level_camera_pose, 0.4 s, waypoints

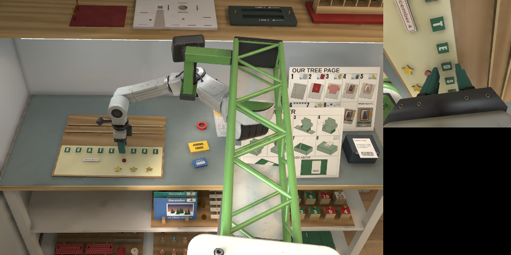R -253 1387 1313, 0 100 0, -1 0 100, 40. Base. Camera 2225, 2 69 72, 100 -3 0
R437847578500600500499500600040 B500500500

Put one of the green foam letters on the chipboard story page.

R437851578
